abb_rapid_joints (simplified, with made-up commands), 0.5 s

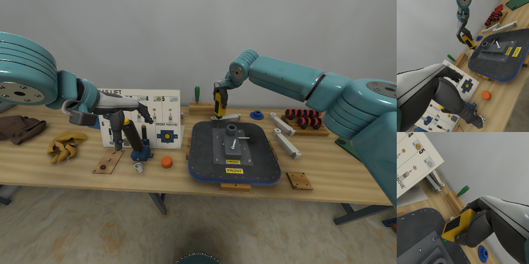R joints 102 18 -91 62 72 -59 33, 689 -93 1015, 3 -2 -100, 96 28 3, 35, tips 7 21 123, 24 68 125, 6 73 125. L joints 125 62 -97 133 82 -68 51, 431 183 1078, 0 0 -100, -91 41 0, 96, tips 15 12 123, 21 -106 124, 4 -106 125. Torso joints 278. Base. Camera 161 1 1338, 72 1 -69, 1 -100 0
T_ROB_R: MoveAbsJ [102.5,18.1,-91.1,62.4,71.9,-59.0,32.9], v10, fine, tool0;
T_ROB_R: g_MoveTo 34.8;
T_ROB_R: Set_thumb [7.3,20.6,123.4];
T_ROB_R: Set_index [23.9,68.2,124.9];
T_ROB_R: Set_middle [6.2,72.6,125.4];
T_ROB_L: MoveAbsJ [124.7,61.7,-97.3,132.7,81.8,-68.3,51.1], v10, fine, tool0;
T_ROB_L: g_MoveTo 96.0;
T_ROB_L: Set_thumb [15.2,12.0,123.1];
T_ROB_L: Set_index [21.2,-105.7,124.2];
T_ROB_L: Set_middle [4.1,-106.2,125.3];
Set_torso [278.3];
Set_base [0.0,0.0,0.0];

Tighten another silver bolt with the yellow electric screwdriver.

T_ROB_R: MoveAbsJ [102.2,19.0,-89.3,61.4,75.5,-58.6,24.2], v20, fine, tool0;
T_ROB_R: g_MoveTo 19.8;
T_ROB_R: Set_thumb [27.4,63.6,105.9];
T_ROB_R: Set_index [21.7,48.6,118.4];
T_ROB_R: Set_middle [5.2,48.8,116.3];
T_ROB_L: MoveAbsJ [124.8,61.7,-97.2,132.8,81.9,-68.4,51.2], v10, fine, tool0;
Set_base [-0.2,0.0,0.0];
